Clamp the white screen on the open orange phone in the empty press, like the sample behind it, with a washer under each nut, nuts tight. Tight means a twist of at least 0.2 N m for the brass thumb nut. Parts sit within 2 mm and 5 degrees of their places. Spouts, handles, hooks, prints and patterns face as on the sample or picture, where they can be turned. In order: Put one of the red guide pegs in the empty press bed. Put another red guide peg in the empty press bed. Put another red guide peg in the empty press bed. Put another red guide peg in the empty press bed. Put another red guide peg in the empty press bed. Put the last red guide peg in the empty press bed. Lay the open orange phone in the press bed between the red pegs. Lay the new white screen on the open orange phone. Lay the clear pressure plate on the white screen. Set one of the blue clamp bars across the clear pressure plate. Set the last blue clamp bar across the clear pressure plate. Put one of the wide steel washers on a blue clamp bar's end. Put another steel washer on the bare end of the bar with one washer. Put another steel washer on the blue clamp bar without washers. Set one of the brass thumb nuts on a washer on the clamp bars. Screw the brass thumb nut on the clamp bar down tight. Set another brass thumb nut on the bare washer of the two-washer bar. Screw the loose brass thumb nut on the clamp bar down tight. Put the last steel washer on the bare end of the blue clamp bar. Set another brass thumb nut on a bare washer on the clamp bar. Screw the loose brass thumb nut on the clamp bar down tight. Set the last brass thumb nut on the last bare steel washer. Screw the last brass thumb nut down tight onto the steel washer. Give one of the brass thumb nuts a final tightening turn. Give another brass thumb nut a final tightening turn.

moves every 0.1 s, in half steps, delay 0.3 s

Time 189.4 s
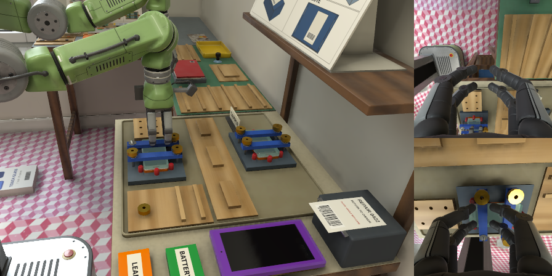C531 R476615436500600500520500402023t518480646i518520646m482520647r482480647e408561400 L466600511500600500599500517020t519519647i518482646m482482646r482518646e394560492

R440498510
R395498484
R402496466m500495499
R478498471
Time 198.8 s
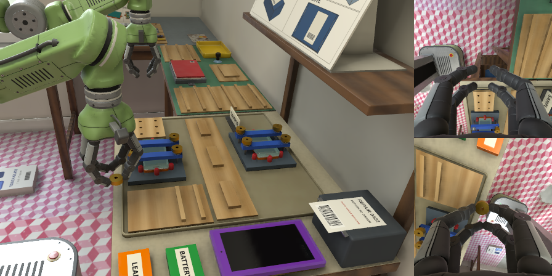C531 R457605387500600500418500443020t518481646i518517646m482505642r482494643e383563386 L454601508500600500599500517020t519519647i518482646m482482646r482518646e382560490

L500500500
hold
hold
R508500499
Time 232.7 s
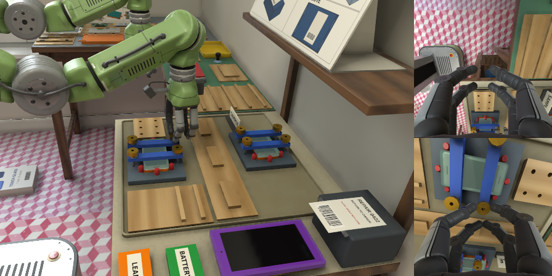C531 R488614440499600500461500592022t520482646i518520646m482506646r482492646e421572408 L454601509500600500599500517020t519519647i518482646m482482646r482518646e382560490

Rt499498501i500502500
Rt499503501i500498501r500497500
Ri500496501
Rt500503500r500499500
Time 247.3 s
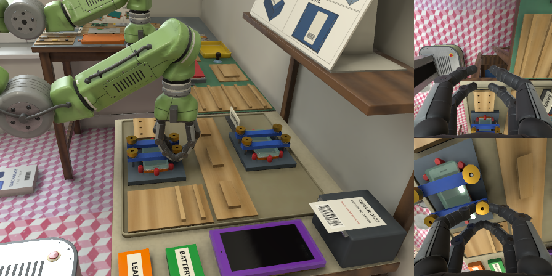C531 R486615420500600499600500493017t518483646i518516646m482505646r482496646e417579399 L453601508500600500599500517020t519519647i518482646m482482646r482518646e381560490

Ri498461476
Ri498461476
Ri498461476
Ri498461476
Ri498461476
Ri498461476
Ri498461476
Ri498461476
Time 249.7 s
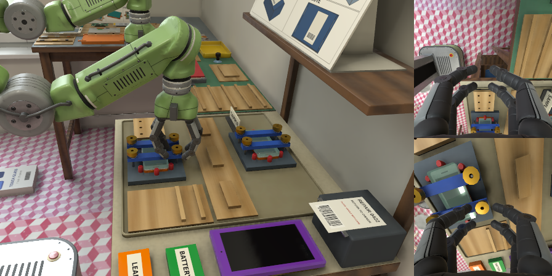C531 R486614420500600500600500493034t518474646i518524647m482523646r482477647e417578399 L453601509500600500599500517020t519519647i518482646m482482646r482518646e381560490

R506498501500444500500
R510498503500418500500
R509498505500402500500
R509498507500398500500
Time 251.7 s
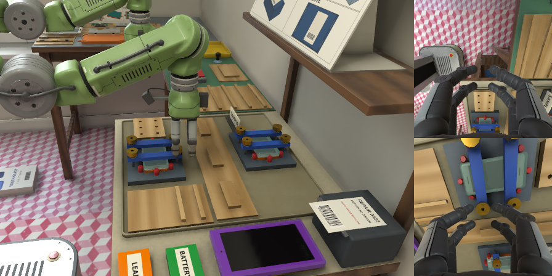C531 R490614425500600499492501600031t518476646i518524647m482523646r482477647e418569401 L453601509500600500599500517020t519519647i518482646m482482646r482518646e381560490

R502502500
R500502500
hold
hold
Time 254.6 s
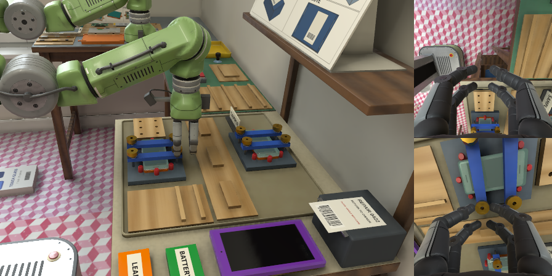C531 R491615425500600500493500600023t518479647i518519647m482513646r482490647e419569401 L453601509500600500599500517020t519519647i518482646m482482646r482518646e381560490

Rm500495500
Rm500499500r500502499
Rt500512496i500483494m500484492r500517491
Rt500522490i500468484m500470480r500532479
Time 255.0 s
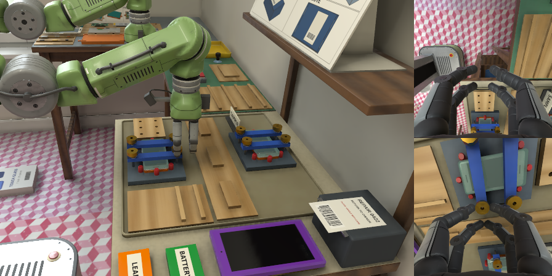C531 R491615425500600500493500600023t518479646i518519647m482508647r482494647e419569401 L453601509500600500599500517020t519519647i518482646m482482646r482518646e381560490

Rt500529485i500460475m500462471r500539469
Ri500461476
Ri500461476r500538471
Rm500463473
hold
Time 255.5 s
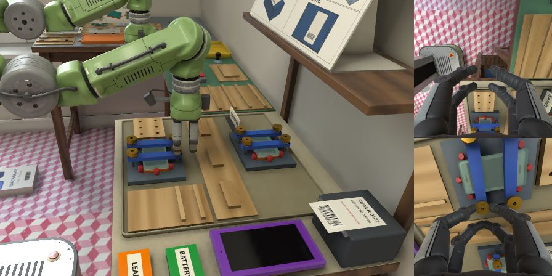C531 R491615425500600500493500600017t518483645i518516646m482506645r482497645e419569401 L453601509500600500599500517020t519519647i518482646m482482646r482518646e381560490

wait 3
R498496500
hold
hold
R498496498500506500500e504492501
R499496496500514500500e504494499
R497496494500530500500
R497496492500548500500
R497496490500562500500
R495496489500566500500
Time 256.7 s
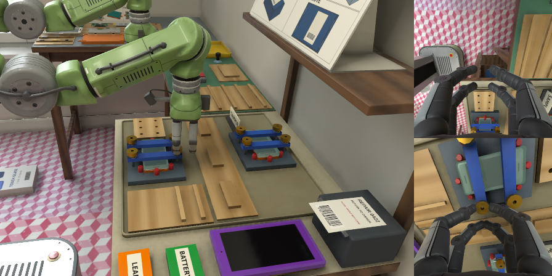C531 R491615425500600500503500600017t518483645i518516646m482506645r482497645e419569401 L453601509500600500599500517020t519519647i518482646m482482646r482518646e381560490

R493496489500558500500
R495496493500542500500
R497496495500528500500
R497496495500524500500
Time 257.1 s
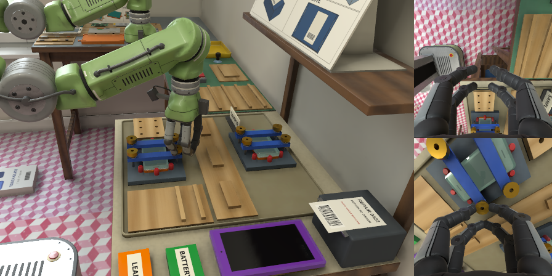C531 R490615423500600500540500592018t517483645i518516646m482506645r482497645e419571400 L453601509500600500599500517020t519519647i518482646m482482646r482518646e381560490

R497496495500522500500
R497496495500522500500
R495496495500532500500
R491496493500548500500
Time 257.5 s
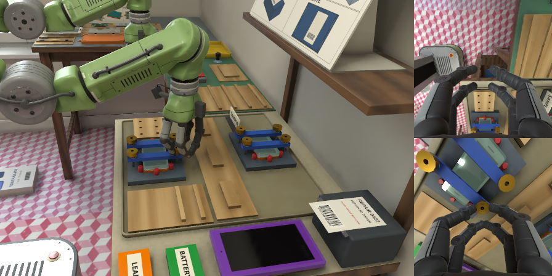C531 R490615422500600500558500581017t517483645i518516646m482506645r482497645e418572400 L453601509500600500599500517020t519519647i518482646m482482646r482518646e381560490

R489496492502560500500
R489496492502566500500
R489496494500566500500
R487496494500566500500
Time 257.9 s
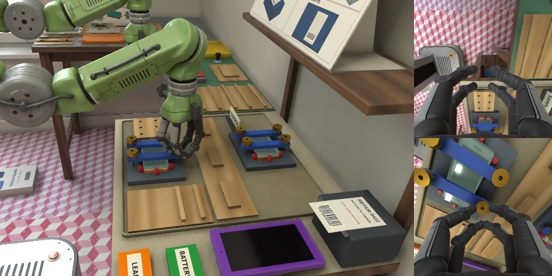C531 R489615421500600500578500563017t517483645i518516646m482506645r482497645e418573399 L453601509500600500599500517020t519519647i518482646m482482646r482518646e381560490

R488496496500558500500t502527486i499461476
R490496497500542502500i499460476
R492496499500528502500i498460476
R494498499500524500500i498460475
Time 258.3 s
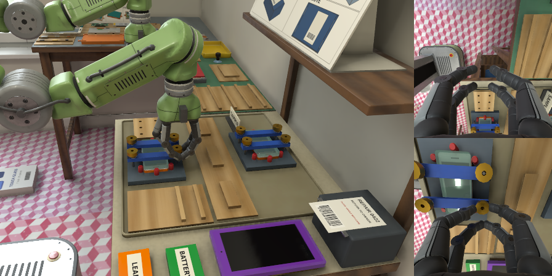C531 R487615420501600500598499522017t517483645i518516646m482506645r482497645e416576399 L453601509500600500599500517020t519519647i518482646m482482646r482518646e381560490

R494496499500522500500i498460475
R494496499502522500500i498460476
R494498499502520500500i498460476
R494496499500516500500i498460476
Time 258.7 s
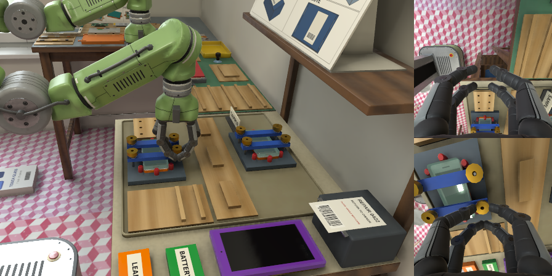C531 R486615420500600500600500501018t517483645i518516646m482506645r482497645e416577399 L453601509500600500599500517020t519519647i518482646m482482646r482518646e381560490

R496496499500512500500i498460475
R496498499500510500500i498460475
R495496503502508500500i498460475
R499498506500494500500i498462476
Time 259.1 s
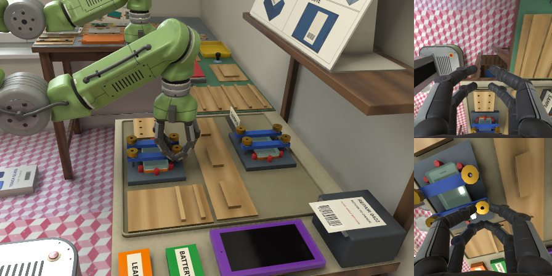C531 R486615420500600500599500489018t517483645i518517646m482506645r482497645e416577399 L453601508500600500599500517020t519519647i518482646m482482646r482518646e381560490

Ri498462476
R499496506i498462476
Ri498462476
Ri498462476
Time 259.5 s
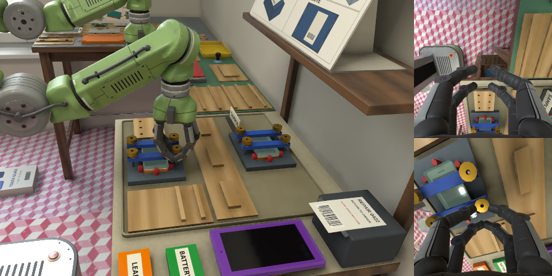C531 R486615419500600500599500488016t518483645i518515645m482506645r482497645e416577398 L453600508500600500599500517020t519519647i518482646m482482646r482518646e381560490

Ri498462476
R499496508502494500500t500514495i499479491m500479489r500521488
R499494510t500499500i500499500m500499500r500501500
Ri500501500m500501500r500499500
R497494508t500499499m500501499r500499499
Rt500499499i500500499m500501499r500499499e498492500 Le502502500
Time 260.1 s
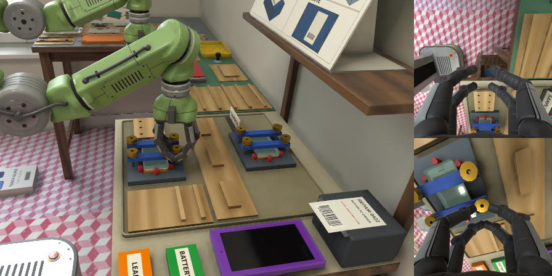C531 R486615419500600500599500490016t518483645i518515645m482506646r482497646e416577398 L453600508500600500599500517020t519519647i518482646m482482646r482518646e381560490

Rt500499499i500500499m500502499r500498499
R498496500t500493500i500506499m500511500r500489500
Rt500492501i500507500m500513501r500484501
Rt500495501m500512501r500485501
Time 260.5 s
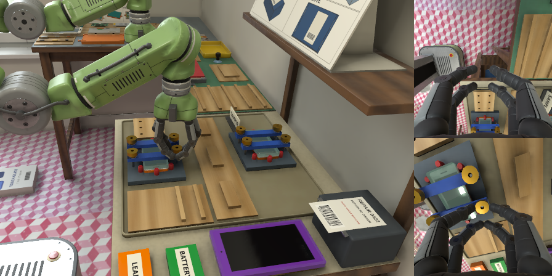C531 R486614420500600500600500491024t518479645i518519646m482509646r482494646e416576399 L453601509500600500599500517020t519519647i518482646m482482646r482518646e381560490

Rt500500501i500501501
Rt500503500
Rt500504500
Ri500499500
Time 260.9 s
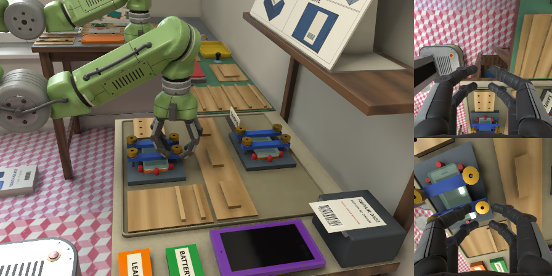C531 R486614420500600500600500491037t518472646i518525646m482520646r482481646e416576399 L453601509500600500599500517020t519519647i518482646m482482646r482518646e381560490

R496498497
R496500497
hold
hold
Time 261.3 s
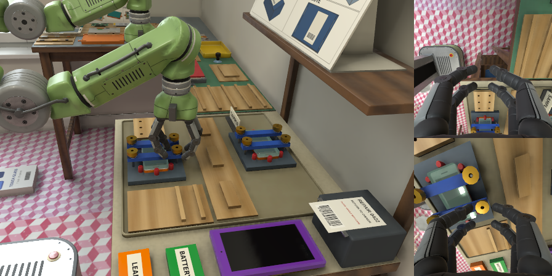C531 R486614420500600500600500491032t518476646i518524647m482523646r482477646e416576399 L453601509500600500599500517020t519519647i518482646m482482646r482518646e381560490

hold
R498482502500490500500
R497468506500474500500
R496472514500446500500
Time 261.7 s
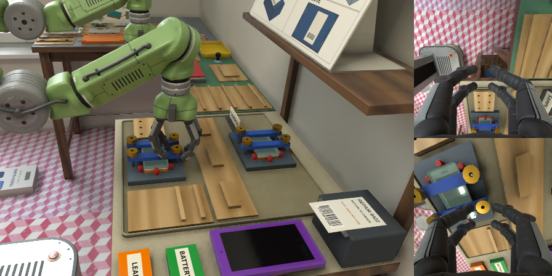C531 R486614420500600500600500491032t518476646i518524646m482523646r482477646e416576399 L453601509500600500599500517020t519519647i518482646m482482646r482518646e381560490

R495486520500420500500
R495494522500406500500
R495494522500402498500
R495494524500400498500
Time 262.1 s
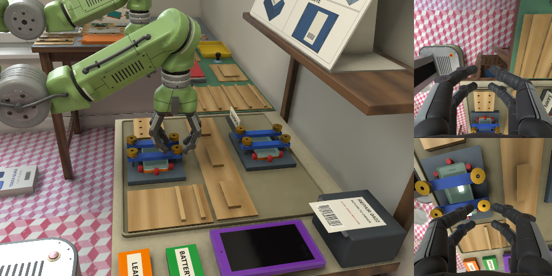C531 R486610421500600500599500510032t518476646i518524646m482523646r482477646e416573399 L453601509500600500599500517020t519519647i518482646m482482646r482518646e381560490

R495494524500400500500
R495494524500400500500
R495494522500400500500
R495494524500400500500
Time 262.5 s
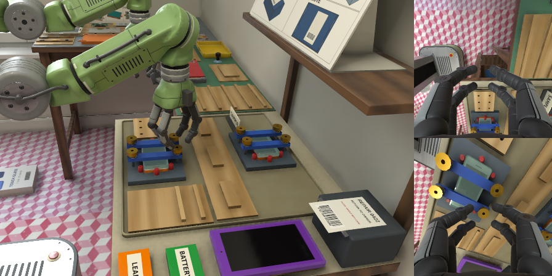C531 R485609427500600500564500577032t518476646i518524646m482523646r482477646e415569402 L453601509500600500599500517020t519519647i518482646m482482646r482518646e381560490

R495492524500400498500
R495492524500400498500
R493494521500400500500
R495496522500400500500
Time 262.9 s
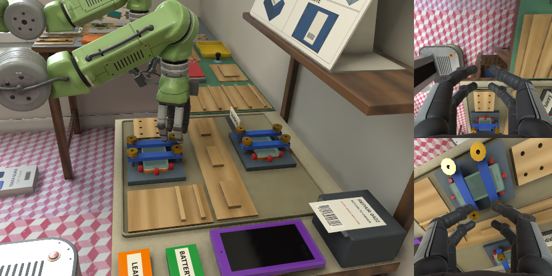C531 R484608431500600500507500600032t518476646i518524646m482523646r482477646e415566403 L453601509500600500599500517020t519519647i518482646m482482646r482518646e381560490

R495496522500400500500
R495494524500400500500
R495496524500402498500
R495514522500404498500
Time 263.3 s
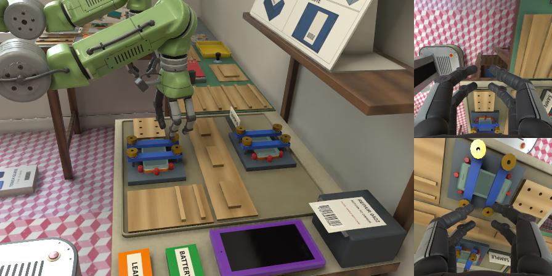C531 R483607437500600500432500574032t518476646i518524646m482523646r482477646e415562405 L453601509500600500599500517020t519519647i518482646m482482646r482518646e381560490

R493532519500412500500
R494540513500436500500
R497534506502464500500
R498520502502486498500
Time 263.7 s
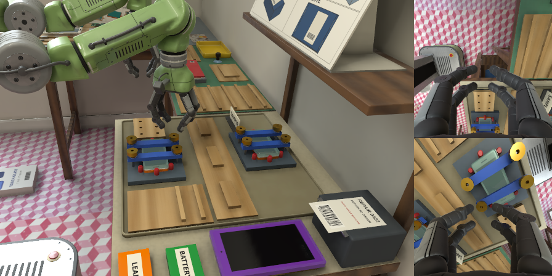C531 R483607441500600500402500522032t518476646i518524646m482523646r482477646e415560407 L453601509500600500599500517020t519519647i518482646m482482646r482518646e381560490

R498508500
hold
R498498498500500500500
hold
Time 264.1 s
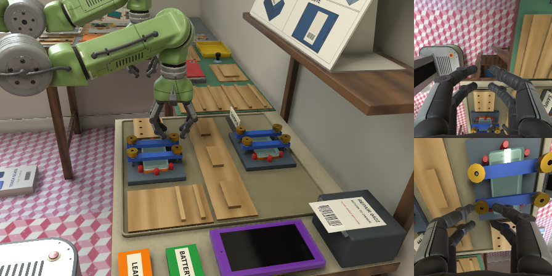C531 R482615443500600501401500490031t518476646i518524646m482523646r482477646e414562407 L453601509500600500599500517020t519519647i518482646m482482646r482518646e381560490

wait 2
R500498498498502500500
hold
R500500500500502500500
hold
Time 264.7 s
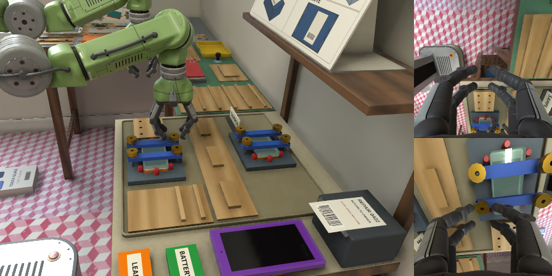C531 R483615443500600501401500490031t518476646i518524646m482523646r482477646e414562407 L453601509500600500599500517020t519519647i518482646m482482646r482518646e381560490

Rt500504500i500495500m500495500r500505500
hold
Rt500504500i500495500
Rt500504500i500495500m500495500r500505500
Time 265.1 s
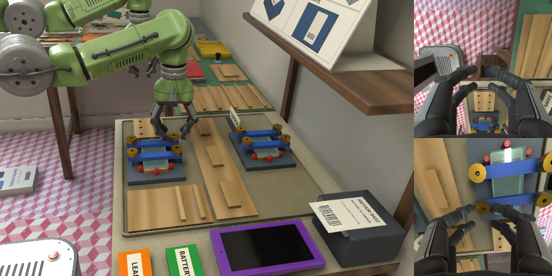C531 R483615443500600500400500491031t518476646i518524646m482523646r482477646e415562407 L453601509500600500599500517020t519519647i518482646m482482646r482518646e381560490

Rt500504500i500495500m500495500r500505500
Rt500499500i500500499r500505500
Ri500501499m500495500r500505500
Rm500495500r500505500
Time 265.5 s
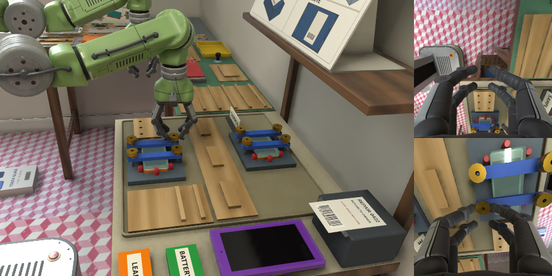C531 R483615443500600500400500491022t518481646i518519647m482518646r482482646e415562407 L453601509500600500599500517020t519519647i518482646m482482646r482518646e381560490

Rm500495500r500505500
Rm500495500r500505500
Ri500501500m500495500r500505500
Rm500495500r500505500
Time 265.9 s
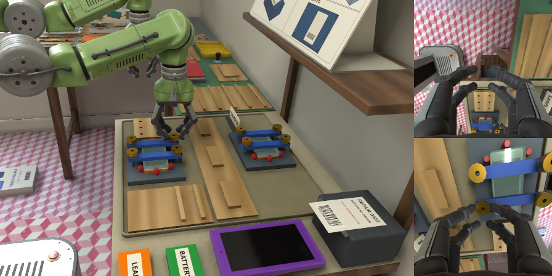C531 R483615443500600500400500491024t518480646i518520646m482512647r482489647e415562407 L453601509500600500599500517020t519519647i518482646m482482646r482518646e381560490

Rt500505499i500493498m500493497r500507497
Rt500517493i500476490m500478487r500522487
Rt500504501i500500501m500497500r500502500
Rt500508497i500488496m500486493r500514493
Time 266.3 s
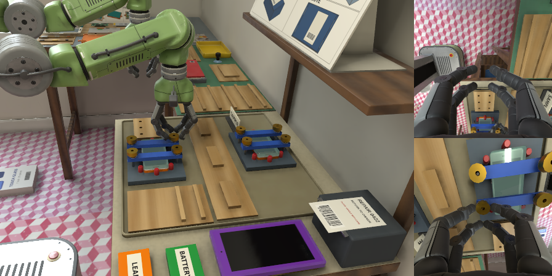C531 R483615443500600500400500491025t518480646i518521646m482507647r482493647e415562407 L453601509500600500599500517020t519519647i518482646m482482646r482518646e381560490

Rt500519491i500473487m500471482r500529482
Rt501528484i500460476m500461470r500540470
hold
Rt500527485i500461477m500461471
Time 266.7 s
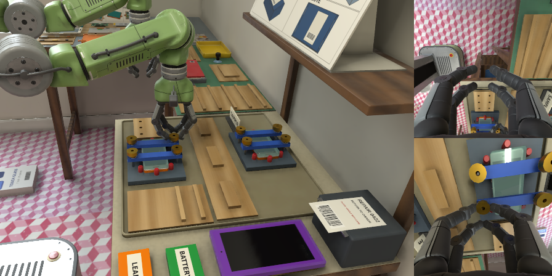C531 R483615443500600500400500491020t518483647i518519646m482506647r482494647e415562407 L453601509500600500599500517020t519519647i518482646m482482646r482518646e381560490

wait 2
R498498498500506500500
R500498498500516500500
R502498498500530500500
R505498497500548500500
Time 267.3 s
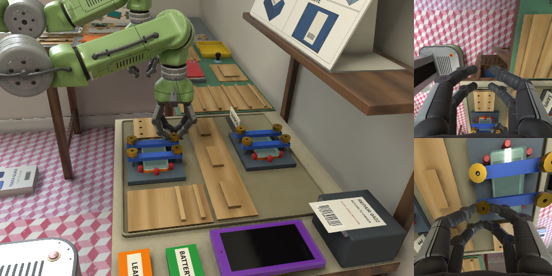C531 R483615443500600500400500492017t518484645i518517645m482505646r482496646e415562407 L453601509500600500599500517020t519519647i518482646m482482646r482518646e381560490

R506498497500562500500
R509498495500566500500
R507498495500566500500
R507498493500566500500
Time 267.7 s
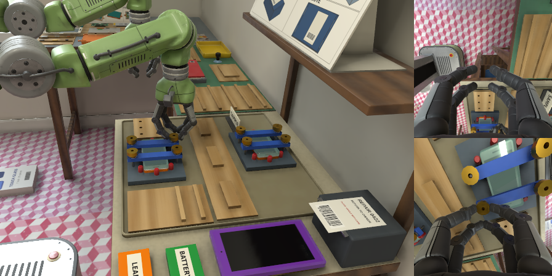C531 R484615443500600500401500517017t517484645i518517645m482505646r482496646e415562408 L453601509500600500599500517020t519519647i518482646m482482646r482518646e381560490

R507498493500568500500
R505498491500568500500
R503498490500558500500
R492498499500476500500
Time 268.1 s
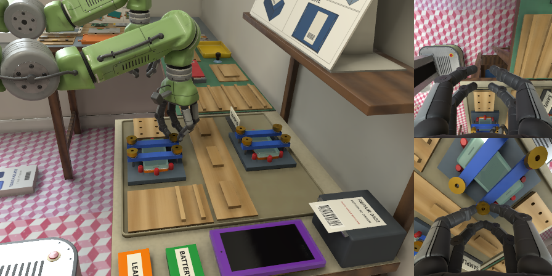C531 R486615442500600500419500559018t516484645i518518646m482505646r482496646e417564408 L453601509500600500599500517020t519519647i518482646m482482646r482518646e381560490

hold
hold
hold
hold
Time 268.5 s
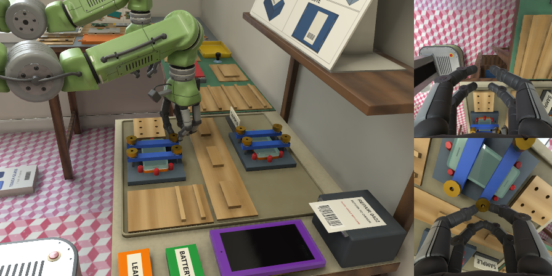C531 R487615443500600501425500567014t517486645i518516645m482505646r482496646e418565408 L454601509500600500599500517020t519519647i518482646m482482646r482518646e381560490

hold
Rt501513494i499479491m500478488r500522488
R491496493t499500500i500499500m500499500r500501500
Rt500499500i500501500m500501500r500499500
R493496493t500499500i500501500m500501500r500499500
R497496494t501500499i500501499m500501499r500499499
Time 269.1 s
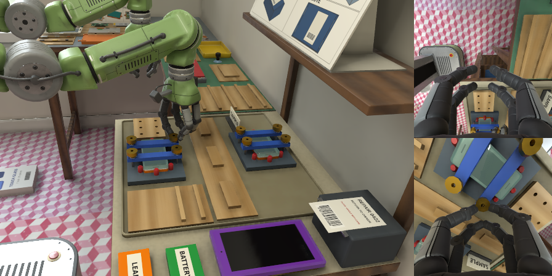C531 R487615443500600501424500565016t517485645i518516646m482505646r482495646e418564408 L454601509500600500599500517020t519519647i518482646m482482646r482518646e381560490

R496496497t501499499i500501499m500502499r500498499
Rt501493500i500506500m500511500r500489500
R498498500t501490500i500507500m500515500r500484500
Rt501492501
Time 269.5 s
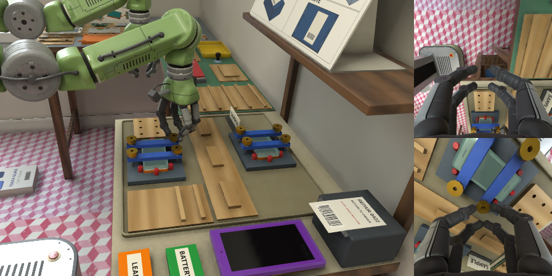C531 R486614442500600500424500565023t517481646i518521646m482508646r482493646e418564408 L453600508500600500599500517020t519519647i518482646m482482646r482518646e381560490

Rt501499501i500501500m500508500r500492500
R498496500t500503501i500498501
R498482500t500505500i500497500
R498466498t500497500i500503500m500506500r500494500
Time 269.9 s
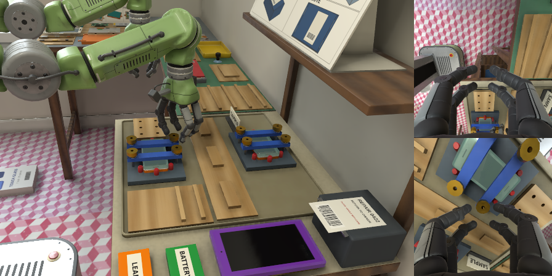C531 R486614442500600500424500565039t518472646i518527646m482521646r482479646e418564408 L453601509500600500599500517020t519519647i518482646m482482646r482518646e381560490

R500448488t500492500i500508500m500510500r500490500
R500438472
R500450441
R502472411
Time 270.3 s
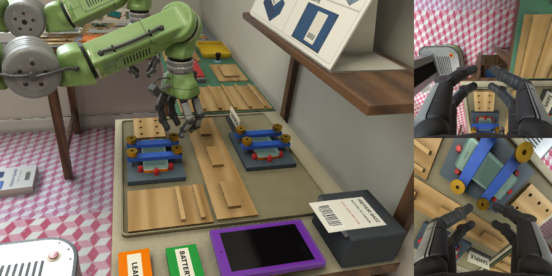C531 R486610442500600500424500565037t518473646i518526646m482526646r482475646e418563408 L453601509500600500599500517020t519519647i518482646m482482646r482518646e381560490

R502484393
R503486389
R503486387
R503486389
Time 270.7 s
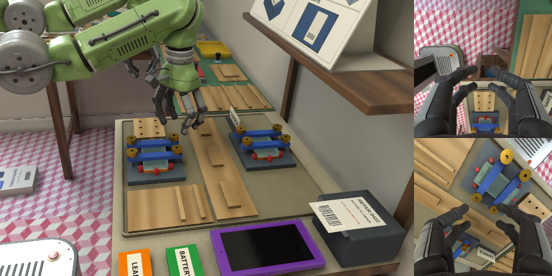C531 R487601428500600501424500565049t518467646i518533647m482533646r482467646e417559403 L453601509500600500599500517020t519519647i518482646m482482646r482518646e381560490

R503486391
R502488399
R500490425
R498494455
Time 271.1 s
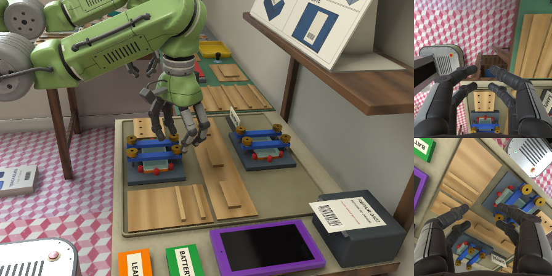C531 R488598406500600501424499565049t518467646i518533647m482533646r482467646e415557394 L453601508500600500599500517020t519519647i518482646m482482646r482518646e381560490

R498496482
R499496494498500500500
hold
hold
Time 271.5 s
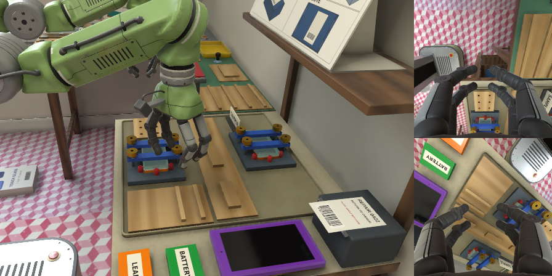C531 R488597392500600501424499565049t518467646i518533647m482533646r482467646e414556388 L453601508500600500599500517020t519519647i518482646m482482646r482518646e381560490

hold
hold
R498500502
hold
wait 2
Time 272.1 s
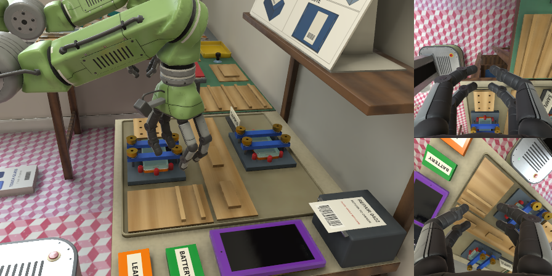C531 R488596392500600500424500565049t518467646i518533647m482533646r482467646e414555388 L453601508500600500599500517020t519519647i518482646m482482646r482518646e381560490

hold
hold
hold
hold
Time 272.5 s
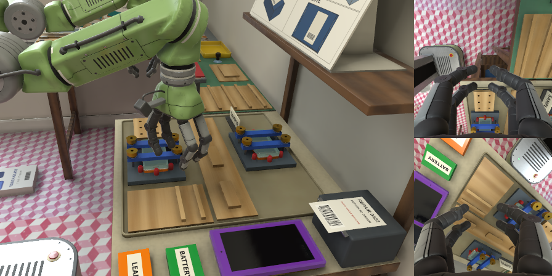C531 R488597392500600500424500565049t518467646i518533647m482533646r482467646e414556388 L453601508500600500599500517020t519519647i518482646m482482646r482518646e381560490

hold
hold
hold
hold
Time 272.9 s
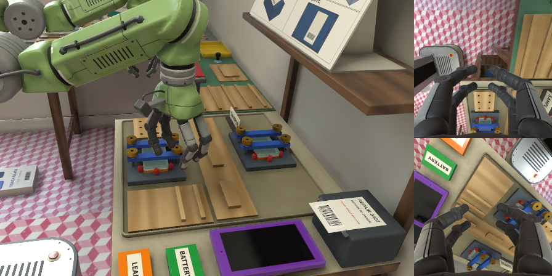C531 R488597392500600500424500565049t518467646i518533647m482533646r482467646e414556388 L453601508500600500599500517020t519519647i518482646m482482646r482518646e381560490

done
